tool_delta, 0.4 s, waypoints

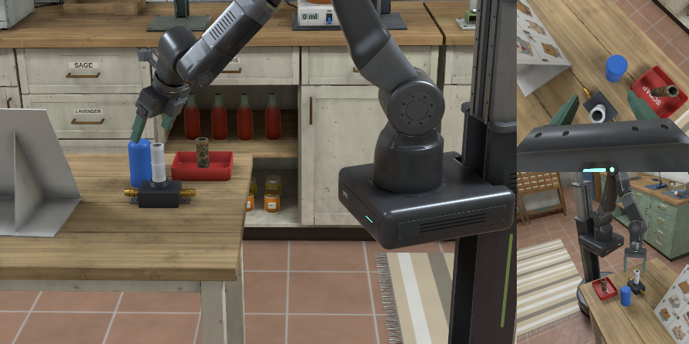R -246 636 1779, -36 88 30, 61 -2 79, 85. Camera 798, -1 38 92, 100 2 0

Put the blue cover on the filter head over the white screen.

R561532530506453478500
